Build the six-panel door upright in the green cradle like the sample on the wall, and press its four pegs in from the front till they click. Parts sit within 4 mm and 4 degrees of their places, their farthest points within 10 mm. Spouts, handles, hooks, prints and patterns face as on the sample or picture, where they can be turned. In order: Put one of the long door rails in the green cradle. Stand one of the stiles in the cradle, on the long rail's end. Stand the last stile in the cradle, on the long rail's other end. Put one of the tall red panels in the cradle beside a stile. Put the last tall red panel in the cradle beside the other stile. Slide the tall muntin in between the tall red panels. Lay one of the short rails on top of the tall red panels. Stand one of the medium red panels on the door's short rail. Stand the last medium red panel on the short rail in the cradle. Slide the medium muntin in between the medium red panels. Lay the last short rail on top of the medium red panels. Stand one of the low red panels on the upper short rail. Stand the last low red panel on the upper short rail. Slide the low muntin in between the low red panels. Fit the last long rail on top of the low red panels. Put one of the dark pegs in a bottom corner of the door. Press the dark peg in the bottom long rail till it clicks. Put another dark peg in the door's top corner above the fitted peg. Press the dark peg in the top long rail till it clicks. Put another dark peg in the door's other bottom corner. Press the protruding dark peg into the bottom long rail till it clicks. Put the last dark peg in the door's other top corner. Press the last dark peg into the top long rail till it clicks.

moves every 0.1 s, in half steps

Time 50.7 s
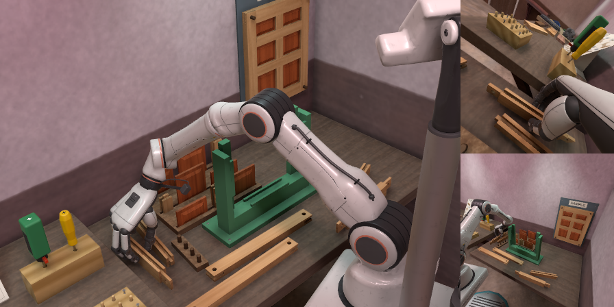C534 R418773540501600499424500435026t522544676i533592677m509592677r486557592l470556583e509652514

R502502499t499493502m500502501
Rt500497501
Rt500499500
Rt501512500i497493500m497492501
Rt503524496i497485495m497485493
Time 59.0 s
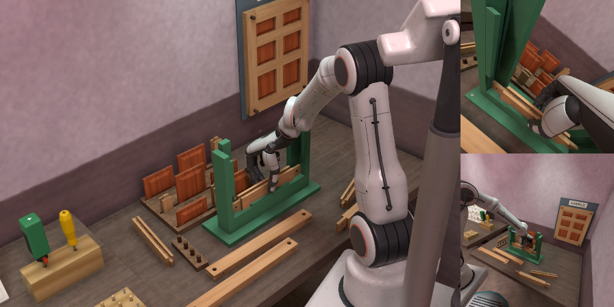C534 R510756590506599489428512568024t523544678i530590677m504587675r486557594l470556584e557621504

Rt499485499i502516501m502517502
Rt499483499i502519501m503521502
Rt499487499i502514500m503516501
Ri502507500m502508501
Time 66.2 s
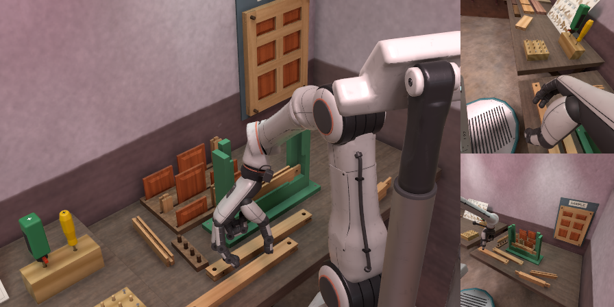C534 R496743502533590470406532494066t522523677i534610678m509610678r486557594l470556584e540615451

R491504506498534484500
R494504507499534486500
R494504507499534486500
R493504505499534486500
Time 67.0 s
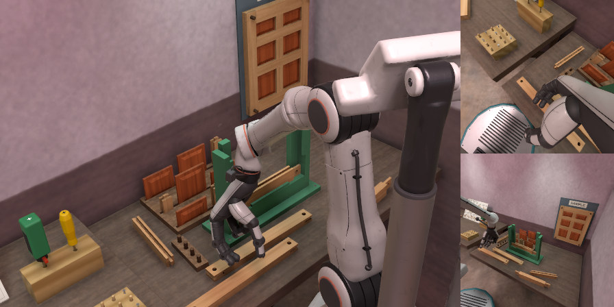C534 R493745503532580448425554538066t522523677i534610678m509610678r486557594l470556584e538616453

R493506505499534486500
R493506505499534486500
R495506504500532485500
R497506503500532485500
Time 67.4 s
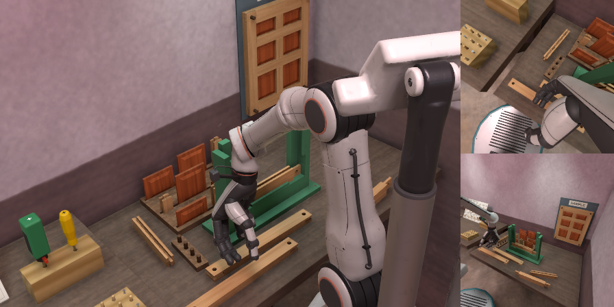C534 R491746504527576440442562553066t522523677i534610678m509610678r486557594l470556584e536616455

R495504504500534485500
R495506504500534485500
R494506502501534487500
R496506501501534487500
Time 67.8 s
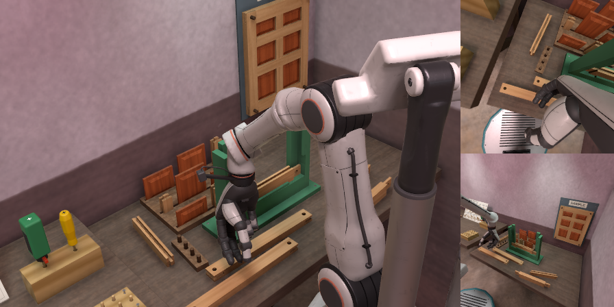C534 R489747505517573434468568566066t522523677i534610678m509610678r486557594l470556584e535616455

R496506501501534487500
R496506501500534485500
R496506501500534485500
R496506501501534487500
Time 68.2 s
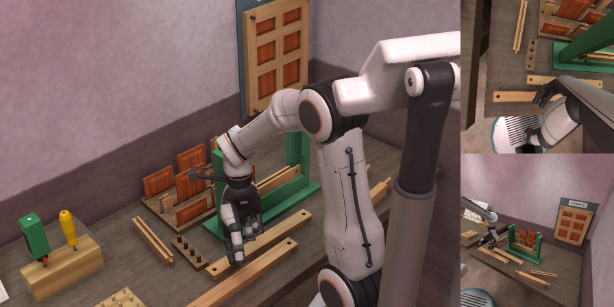C534 R488749505507572431495570571066t522523677i534610678m509610678r486557594l470556584e534617456

R496506501501532487500
R496506500503532486500
R496508500503534486500
R497508499503534486500
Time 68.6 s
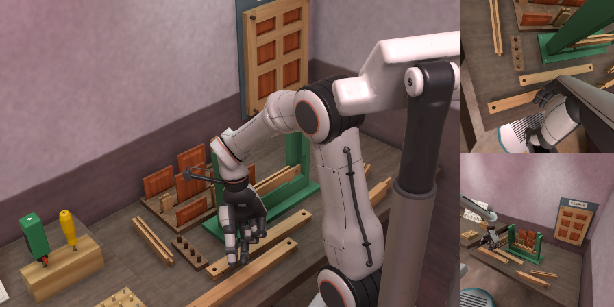C534 R487750505498573431517568571066t522523677i534610678m509610678r486557594l470556584e532617457

R496506500503534486500
R495506498503534486500
R497506497503534486500
R495506498503534486500
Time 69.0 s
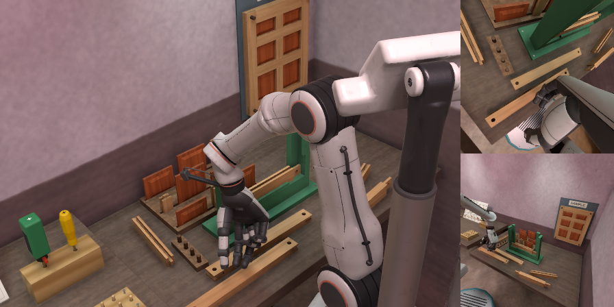C534 R485752505486575436546563563066t522523677i534610678m509610678r486557594l470556584e531618458

R495506498503534486500
R497508497503534486500
R497508497503532486500
R495508498503534486500
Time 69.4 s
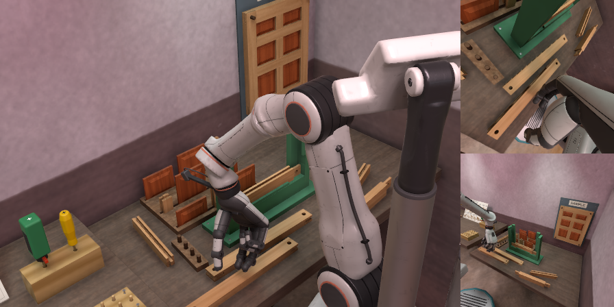C534 R483754505479579442567555550066t522523677i534610678m509610678r486557594l470556584e528619459

R495506498505534485500
R496506495505534485500
R496506495505532485500
R496508495505534485500
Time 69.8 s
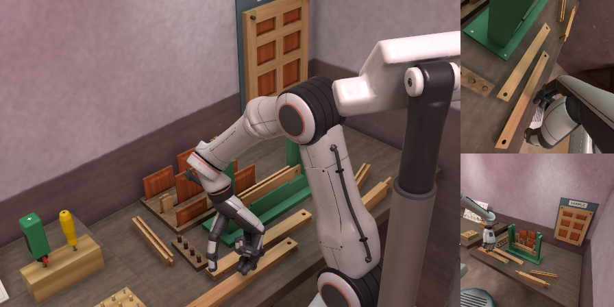C534 R482756505474584452584544532066t522523677i534610678m509610678r486557594l470556584e525620461

R494508496506534487500
R496508495506532487500
R496506495505532485500
R493506494505534485500
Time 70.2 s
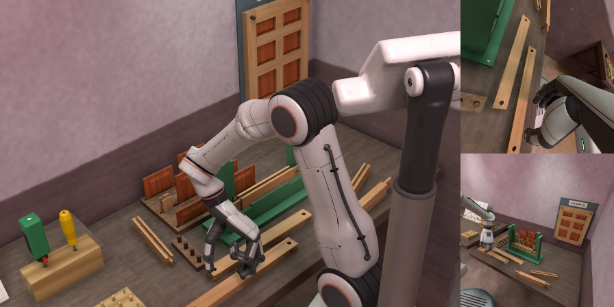C534 R481758505473589463594533510066t522523677i534610678m509610678r486557594l470556584e522621463

R493506494506534487500
R496508495506534487500
R496508495505532485500
R494508496505532485500
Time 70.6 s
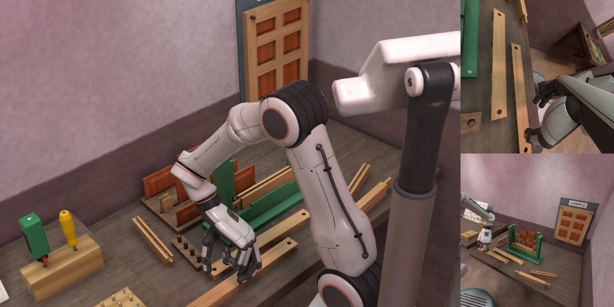C534 R479760504475593474597522486066t522523677i534610678m509610678r486557594l470556584e518623465

R494508496506532487500
R496506495506532487500
R497502497503520492500
hold
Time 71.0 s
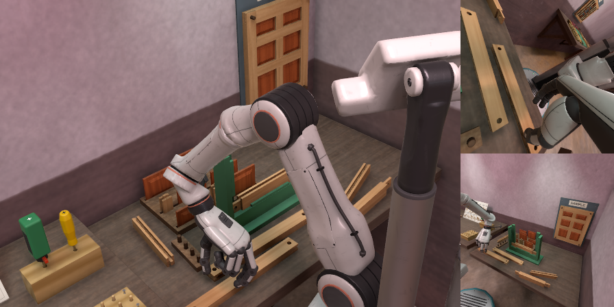C534 R478762504480596483593514467066t522523677i534610678m509610678r486557594l470556584e514625467

hold
hold
R502500499
R502500499502502499500
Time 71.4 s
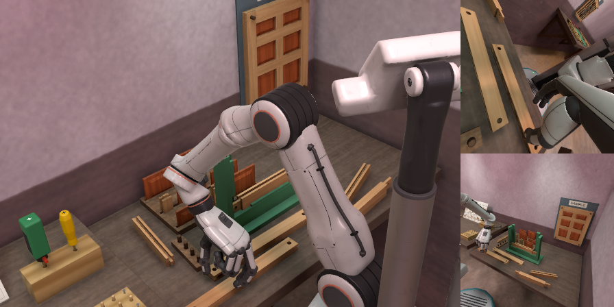C534 R478762504479596483593514467066t522523677i534610678m509610678r486557594l470556584e514625467

R499502498503514492500
R496506495506528487500
R494508496507532484500
R494508496507534484500
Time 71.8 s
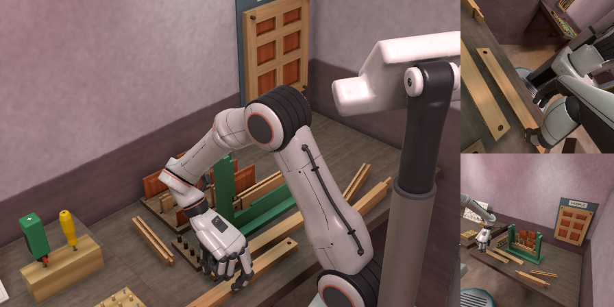C534 R478764504487599491586507449066t522523677i534610678m509610678r486557594l470556584e511627469

R495508498506534487500
R497508497506534487500
R497508497505532485500
R497506497506528487500
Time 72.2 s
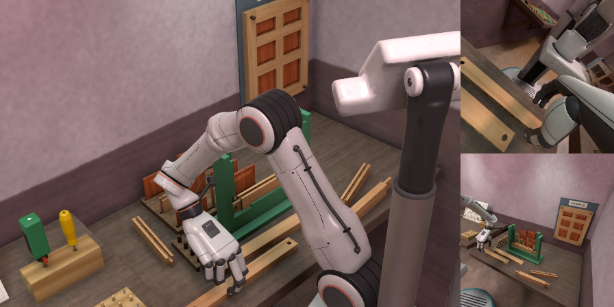C534 R477766504497600498571500429066t522523677i534610678m509610678r486557594l470556584e508631472

R499508498505518491500
R499508498502510495500
R501506497
R502504499500502500500
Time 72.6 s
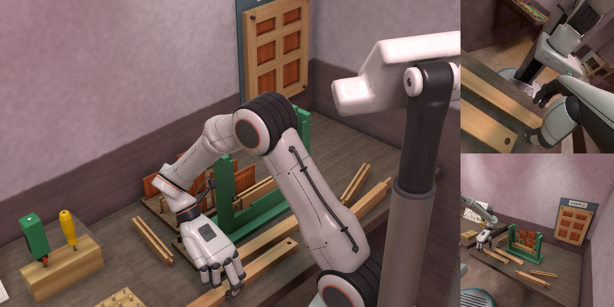C534 R477767504501600499566499424066t522523677i534610678m509610678r486557594l470556584e506633474

hold
R500500500501500502500
hold
R502498499
hold
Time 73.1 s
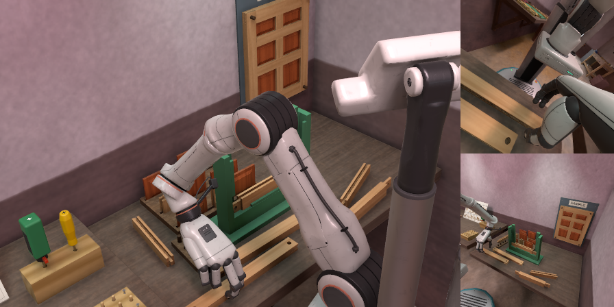C534 R477768504500600500565500424066t522523677i534610678m509610678r486557594l470556584e506633474

hold
R504500500
hold
R503498501
hold
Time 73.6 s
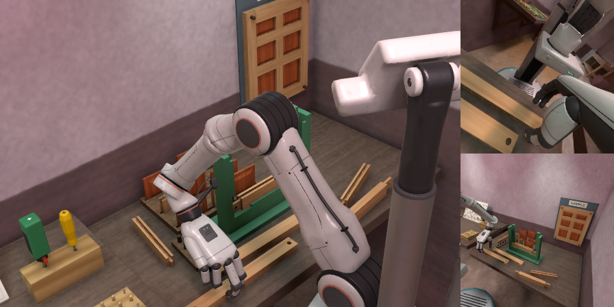C534 R477768504500600500565500424066t522523677i534610678m509610678r486557594l470556584e506633474

R502498499
hold
R500504500t500505500i500495500m500495500
R500516500
R500528500t500505500i500495500m500495500
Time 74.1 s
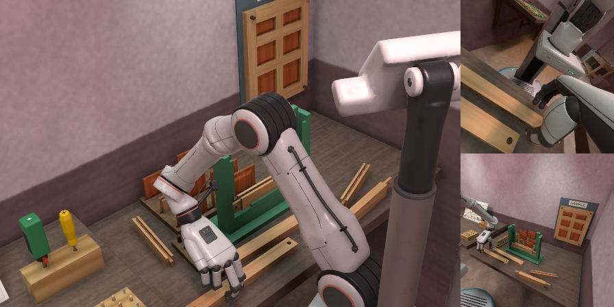C534 R477770504501600500565500424058t522527677i534605678m509606678r486557594l470556584e505634475

R501534502t500504500i500495500m500495500
R501532502t500504500
R500520500t500504500m500497500
R501510497t500508498i499496499m500497499r500500498l500500499
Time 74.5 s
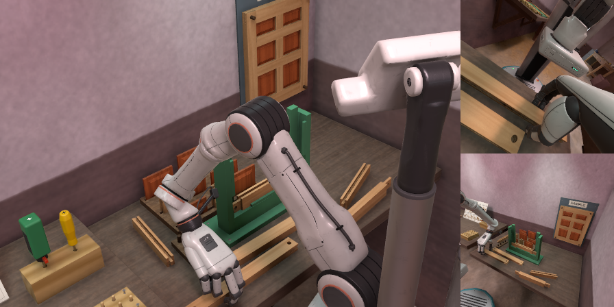C534 R477776504501600500565499424050t522531677i534601678m509601678r486557594l470556584e502637477

R502502499t499502500i500499500m500499500r500499500l500499500
R502500499
Rr500500501l500500501
Rt500499500
Rt500505500i500495500m500496500
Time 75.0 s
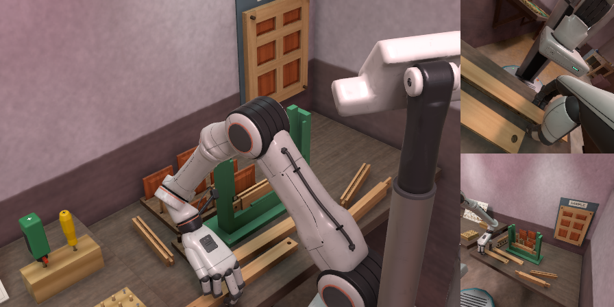C534 R477777504500600500565500424046t521533677i534600678m509600678r486557594l469555585e502637477

hold
Rt500505500i500495500m500495500
Rt500505500i499500500m500495500
Rt500500499i500501500m500495500
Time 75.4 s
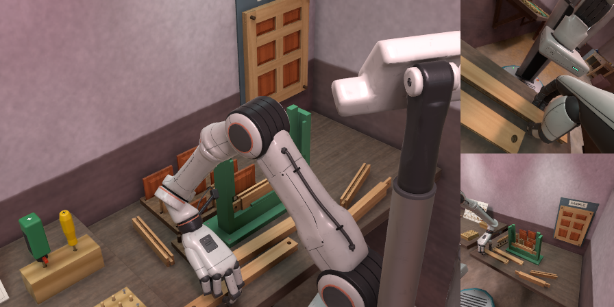C534 R477777504500600500565500424037t521537677i534596678m509595678r486557594l469555585e502637477

Rt500506498i499496499m500498499r500500499l501500499
Rt502521494i499488497m500492496r500500496l501501497
Rt503536489i498482495m499486494l501501496
Rt504538487i498481495m499483493r500500496l501501496
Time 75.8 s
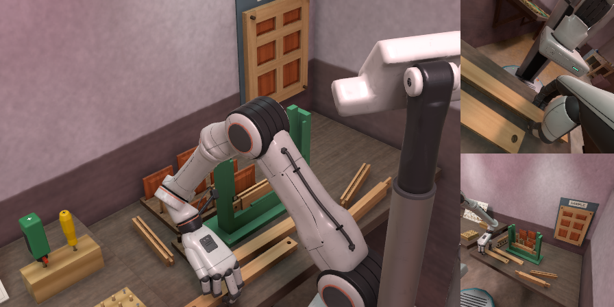C534 R477777504500600500565500424032t521541676i534594678m509594677r486557591l470556581e502637477

Ri498481494m499482493r500500496l501501496
Rr500500496
Rr500501496l500501497
Ri497481494r500501496l500501497
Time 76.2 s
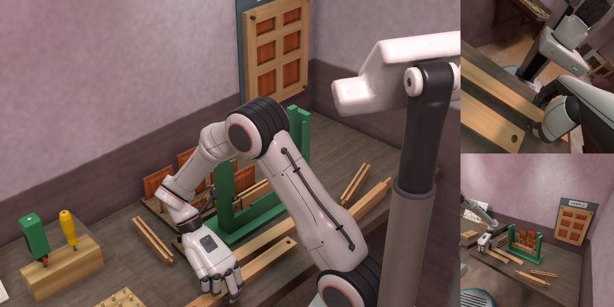C534 R477777504500600500565500424032t521541676i534594678m509594677r486557586l470557578e502637477

R502490499
R502474499r499501496l500501497
R503454501501500502500
R502434506505498507500r499501497l500501497
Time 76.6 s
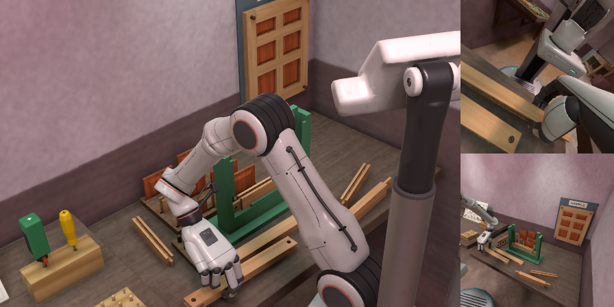C534 R477770505499600501566501424032t521541676i533594678m509594677r486558582l469559574e505634475

R501418514510498509500
R502402521513498512500r500502498
R502398527516498513500
R504396533517498515500
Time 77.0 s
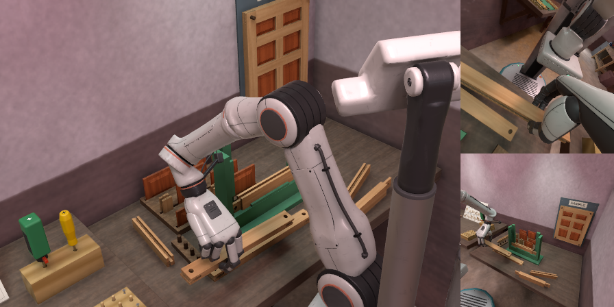C534 R476749510488599511566516427032t521541676i533594678m509594677r486560580l469559572e517623465

R503402535517498515500
R503400540518500514500
R505402541518502514500
R507406545517502515500
